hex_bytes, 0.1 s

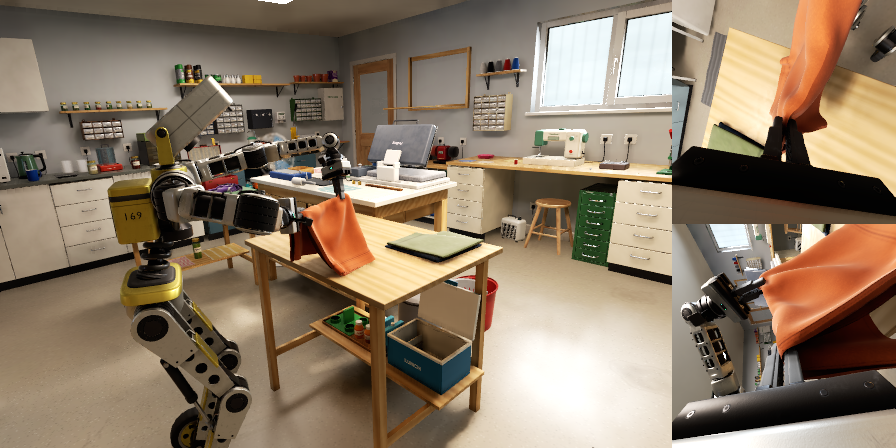R -136 317 1288, 32 13 94, 5 99 -16, 4. L 1 299 1424, 12 94 -33, -71 31 63, 7. Base. Camera 549, -1 27 96, 100 5 0

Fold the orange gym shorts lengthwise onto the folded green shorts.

8287A67D180C7957E1FD281D8107A480B806794F2E800800800
